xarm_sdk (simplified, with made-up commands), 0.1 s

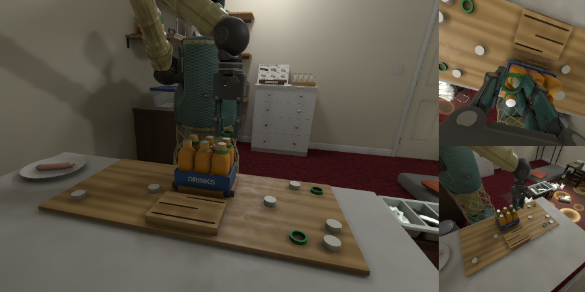R 774 46 220, 1 1 -100, -29 -96 -1, 34. Camera 1374 -22 373, -95 7 -32, 7 100 3
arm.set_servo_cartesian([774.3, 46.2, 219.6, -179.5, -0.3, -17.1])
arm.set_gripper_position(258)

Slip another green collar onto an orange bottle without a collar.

arm.set_servo_cartesian([752.2, 3.7, 220.4, -179.9, 0.0, -17.0])
arm.set_gripper_position(186)
